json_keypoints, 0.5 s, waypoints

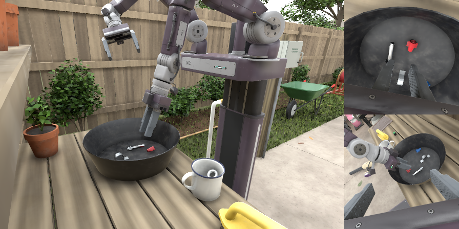R 453 -180 346, 8 76 -64, 91 -32 -27, 110. L 476 57 84, 36 -1 -93, -1 100 -1, 30. Camera 760 639 386, -53 -78 -34, -83 56 3
{"right": {"points": [444.0, -271.5, 422.5, 394.0, -159.2, 363.2, 512.1, -200.5, 328.0]}, "left": {"points": [432.0, 57.7, 195.7, 475.5, 81.9, 83.7, 475.9, 31.5, 84.3]}}

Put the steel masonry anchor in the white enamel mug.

{"right": {"points": [444.0, -271.7, 422.4, 394.0, -159.4, 363.1, 512.2, -200.7, 328.0]}, "left": {"points": [436.3, 26.6, 167.7, 486.3, 51.1, 58.5, 485.4, 0.7, 58.4]}}
